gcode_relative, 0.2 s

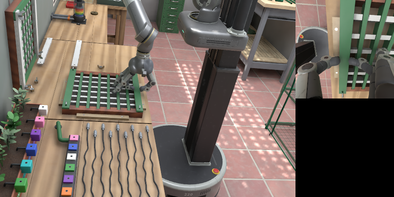R 360 193 819, 3 0 -100, 100 0 3, 22, tips 0 -25 158, 30 106 171, 0 21 160, -30 103 172. Base. Camera 543 1468 1600, -16 -83 -54, -99 10 13

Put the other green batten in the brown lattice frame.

G91 G1 X0.0 Y0.0 Z0.0 A0.1 B0.1 C0.0 S7.7
